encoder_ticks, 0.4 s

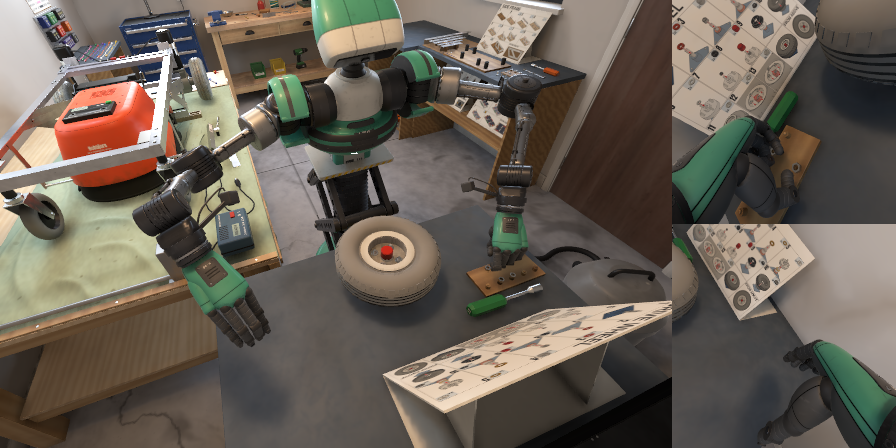R joints 76 65 -44 74 89 -78 -25, 583 -436 194, 0 0 -100, 89 46 0, 95, tips 15 -8 124, 21 102 126, 4 102 125, -12 103 122, -27 100 104. L joints 94 54 -98 99 74 -44 20, 572 159 38, 0 -1 -100, -85 53 -1, 11, tips 18 -28 106, 18 -66 107, 6 -43 74, -10 -40 66, -21 -39 59. Torso joints 232. Base. Camera 939 -349 690, -70 20 -69, 34 94 -7
2911,2791,1548,2888,3057,1163,1769,95,15,-8,124,21,102,126,4,102,125,-12,103,122,-27,100,104,3120,2662,937,3178,2891,1550,2274,11,18,-28,106,18,-66,107,6,-43,74,-10,-40,66,-21,-39,59,232,0,0,2048

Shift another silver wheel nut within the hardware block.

2911,2791,1548,2889,3057,1163,1769,95,15,-9,124,21,102,125,4,102,125,-12,103,122,-28,102,104,3101,2650,909,3164,2860,1592,2291,11,18,-28,107,18,-66,107,6,-43,74,-10,-40,66,-21,-39,59,232,0,0,2048
